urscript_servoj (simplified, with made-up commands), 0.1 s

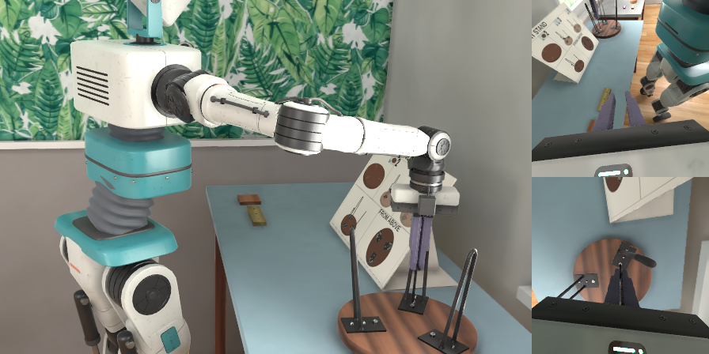R joints 18 88 -28 81 -90 80 -54, 360 -615 133, 0 0 -100, 71 -70 0, 4. L joints 80 73 -75 106 130 -78 111, 387 204 288, -13 -70 -71, -98 18 0, 24. Torso joints 392. Base. Camera -637 -1308 666, 61 74 -29, 77 -63 3
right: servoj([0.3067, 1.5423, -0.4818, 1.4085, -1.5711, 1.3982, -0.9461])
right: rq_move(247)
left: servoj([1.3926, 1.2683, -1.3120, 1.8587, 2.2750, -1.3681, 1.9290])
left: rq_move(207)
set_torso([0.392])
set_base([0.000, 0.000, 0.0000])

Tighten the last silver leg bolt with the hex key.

right: servoj([0.3010, 1.5494, -0.4845, 1.4160, -1.5662, 1.3899, -1.4041])
right: rq_move(254)
set_base([0.000, 0.000, 0.0002])
